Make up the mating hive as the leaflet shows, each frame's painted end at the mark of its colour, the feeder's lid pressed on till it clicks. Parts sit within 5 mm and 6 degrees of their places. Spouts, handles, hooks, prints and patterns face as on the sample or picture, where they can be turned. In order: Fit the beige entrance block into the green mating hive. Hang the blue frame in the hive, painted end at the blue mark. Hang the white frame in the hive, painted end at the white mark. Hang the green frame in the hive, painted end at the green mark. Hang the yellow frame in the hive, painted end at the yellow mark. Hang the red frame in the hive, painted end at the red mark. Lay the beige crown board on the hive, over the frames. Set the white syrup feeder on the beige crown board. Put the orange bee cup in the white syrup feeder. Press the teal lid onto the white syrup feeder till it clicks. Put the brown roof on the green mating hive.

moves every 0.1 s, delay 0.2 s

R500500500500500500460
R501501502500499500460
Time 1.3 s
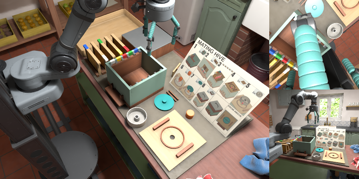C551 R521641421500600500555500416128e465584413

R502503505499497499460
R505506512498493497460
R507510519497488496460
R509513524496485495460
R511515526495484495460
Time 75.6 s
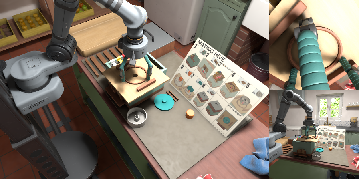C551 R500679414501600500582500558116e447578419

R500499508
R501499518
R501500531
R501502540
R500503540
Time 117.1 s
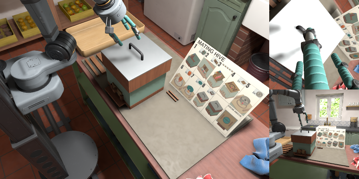C551 R492639434537590525574455551080e408574425

hold
R500500500
hold
hold
hold
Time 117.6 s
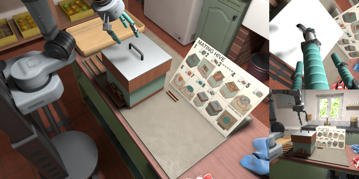C551 R491636433536590525574456551080e407574428

hold
hold
hold
hold
hold
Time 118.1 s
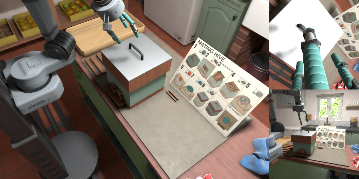C551 R491636433536590525574456551080e407574428

done
